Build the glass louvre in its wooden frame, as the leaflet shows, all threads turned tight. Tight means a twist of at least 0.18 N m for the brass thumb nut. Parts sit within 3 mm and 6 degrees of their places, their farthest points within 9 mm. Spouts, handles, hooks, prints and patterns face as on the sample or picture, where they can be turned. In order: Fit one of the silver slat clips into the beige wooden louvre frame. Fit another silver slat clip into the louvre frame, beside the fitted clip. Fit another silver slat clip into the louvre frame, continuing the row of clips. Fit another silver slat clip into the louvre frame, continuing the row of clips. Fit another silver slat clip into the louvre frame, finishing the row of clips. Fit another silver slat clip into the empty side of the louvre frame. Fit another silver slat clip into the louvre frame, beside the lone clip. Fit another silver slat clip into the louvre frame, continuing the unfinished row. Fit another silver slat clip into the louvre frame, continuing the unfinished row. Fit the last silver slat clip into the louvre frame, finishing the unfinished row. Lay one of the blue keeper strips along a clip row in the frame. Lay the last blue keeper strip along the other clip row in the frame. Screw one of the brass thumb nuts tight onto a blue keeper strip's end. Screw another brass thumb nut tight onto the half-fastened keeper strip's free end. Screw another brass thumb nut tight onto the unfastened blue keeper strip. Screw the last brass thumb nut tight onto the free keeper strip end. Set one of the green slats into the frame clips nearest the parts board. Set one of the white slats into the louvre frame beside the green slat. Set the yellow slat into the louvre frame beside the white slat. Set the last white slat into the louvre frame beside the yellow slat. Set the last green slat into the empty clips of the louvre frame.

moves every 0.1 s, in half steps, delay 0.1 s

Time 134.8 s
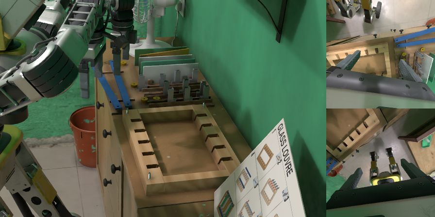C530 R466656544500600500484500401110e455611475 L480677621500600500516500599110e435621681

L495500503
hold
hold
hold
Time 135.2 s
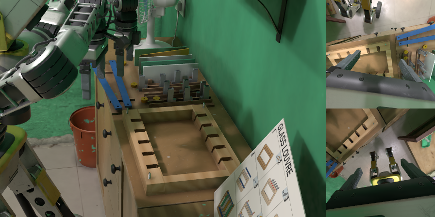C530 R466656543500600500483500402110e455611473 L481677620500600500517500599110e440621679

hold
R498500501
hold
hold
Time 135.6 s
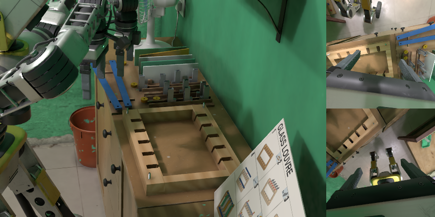C530 R466656544500600500483500402110e455611473 L481677620500600500517500599110e440621679

hold
L506506506502484496500
L513512516504464492500
L522520526507440488500
L531526535508420483500
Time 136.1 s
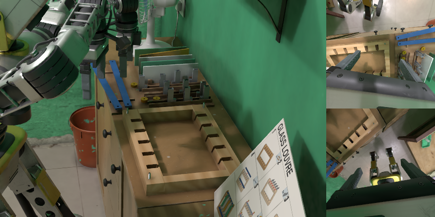C530 R467656544500600500483500402110e455611473 L483678622503600502505498600110e440622680

L535530542507408478500
L536530543506404477500
L536530543503402476500
L536532543499402474460
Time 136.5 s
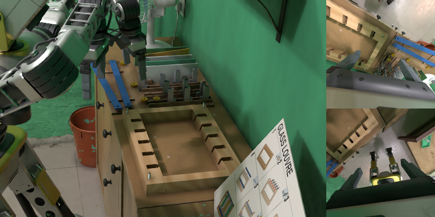C530 R467656544500600500483500402110e455611473 L490684630513598512444497583110e439621680

L535532542496402469460
L535532542492404467460
L535530542487406463460
L537530540481408460462
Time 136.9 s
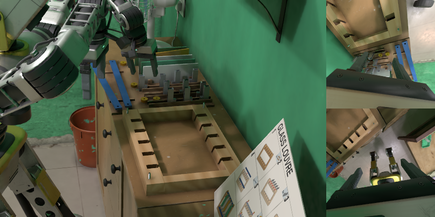C530 R467656544500600500483500402110e455611473 L497691639521595522405516526070e439621680

L537530540475410459500
L538532539468412459500
L537532538462414461500
L536532536458416463500
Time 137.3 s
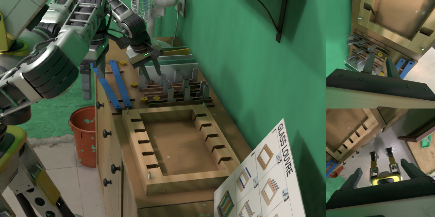C530 R467656544500600500483500402110e455611473 L505698648534591523418541459032e436631684

L536530536454418463500
L536530536449420464500
L536528536449422467500
L532528534450428468500
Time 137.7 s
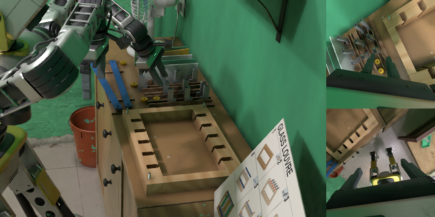C530 R467656544500600500483500402110e455611473 L513704655546587516470533410032e432633685

L527522525459442475500
L518514519471460481500
L511508512482476488500
L504504507491488494500
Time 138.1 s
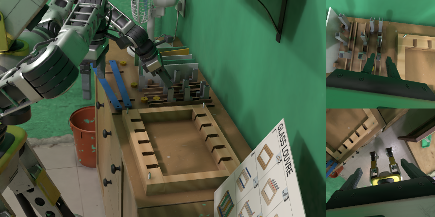C530 R467656544500600500483500402110e455611473 L519709661556582512515505401032e430635686

L502502503
hold
L500500500500500500500
hold
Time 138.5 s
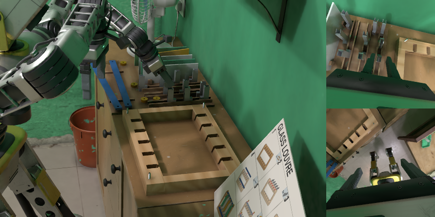C530 R467656544500600500483500402110e455611473 L520710662558581512520500402032e430636686

hold
L500516500
L501534502
L501542502
L498540501
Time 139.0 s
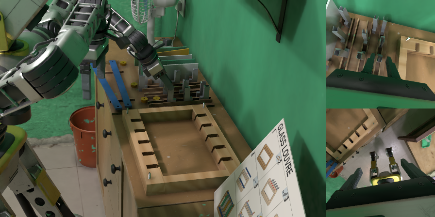C530 R467656544500600500483500402110e455611473 L520714662558581512520500402032e431637686

L499528498500498500500
L500514500
L500506500
L500502500
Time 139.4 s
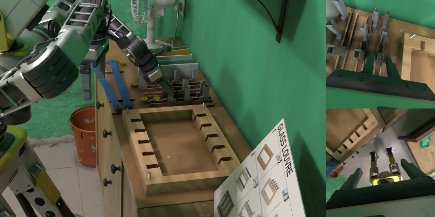C530 R467656544500600500483500402110e455611473 L520719662558581512521500402032e433641687

hold
L500500500500500500468
hold
hold
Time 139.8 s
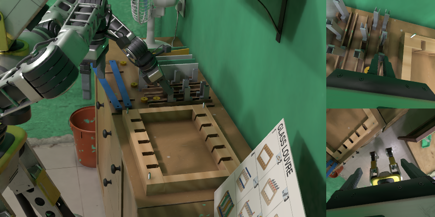C530 R467656544500600500483500402110e455611473 L520719662558581512521500402013e433641687

hold
L500496500
L500484500
L502466499
L508444483503500501500
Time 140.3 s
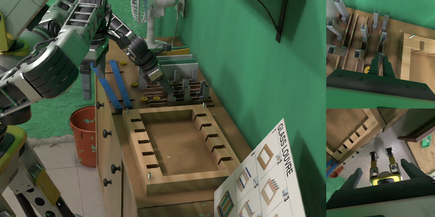C530 R467656544500600500483500402110e455611473 L520717662557581512521500402013e432640687

L516430463506500501500
L528452433507500503500
L537480415508500502500
L542498405511500502500e593660467
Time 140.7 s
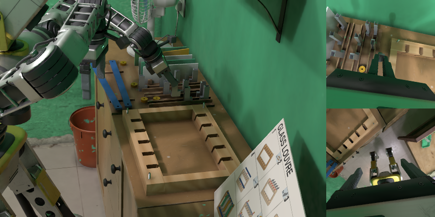C530 R466656543500600500483500402110e455611473 L524706652556581516521504402013e435645687

L543502402513498501500e604646440
L543502399513498501500
L541504400512500504500
L540502398512500504500e598548408
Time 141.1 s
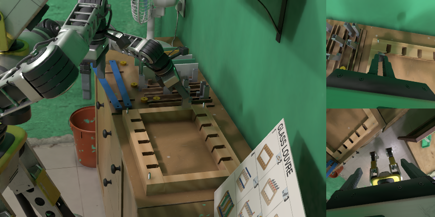C530 R467656544500600500483500402110e455611473 L533706631555580523522513403013e455675676

L540502398511500502500e593510412
L540502398513500501500e588484415
L540502401511500502500e580468415
L540502401511500502500e574460409
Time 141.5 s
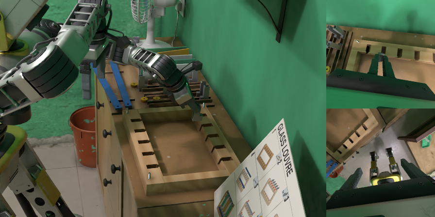C530 R467656544500600500483500402110e455611473 L542707610553579531522523405013e476679657

L541502403511500502500e565454403
L543502402511500502500e558446396
L541502400511500502500e548442388
L540502401511500502500e537444379
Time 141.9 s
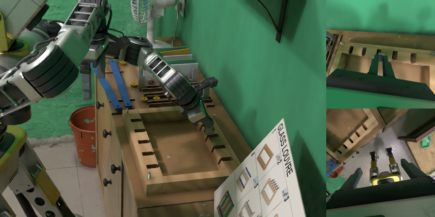C530 R467656544500600500483500402110e455610473 L551708589551577538522531408013e490670636

L541502403511500502500e521458373
L540500406509500503500
L536502411508500502500
L525506433507500500500
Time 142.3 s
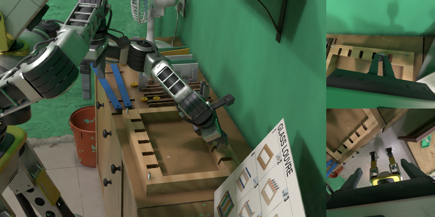C530 R467656544500600500483500402110e455611473 L559707569549575545522539411013e495661609

L515510458506500501500
L508512483
L502512496
hold
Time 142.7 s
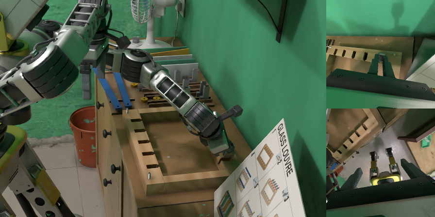C530 R467656544500600500483500402110e455611473 L562709561549573548522542412013e491661591

hold
hold
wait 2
L500504500
L499508503497502499500
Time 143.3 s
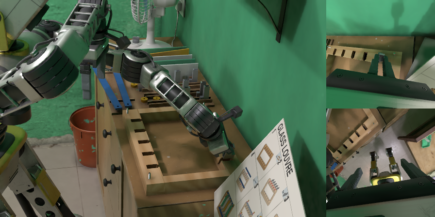C530 R467656544500600500483500402110e455611473 L562710561549573547522542412013e491661592

L499510503
L501510504
L498510504
L499510506
